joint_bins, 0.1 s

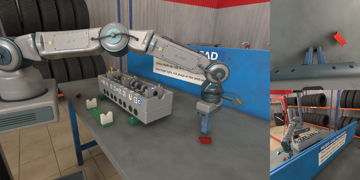R joints 26 78 -22 36 23 68 37, 666 -384 814, 1 0 -100, -97 -22 -1, 12. Torso joints 544. Base. Camera 202 -711 1156, 42 84 -34, 89 -45 -1

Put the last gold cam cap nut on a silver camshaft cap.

127 125 128 132 128 127 127 0 128 128 128 128
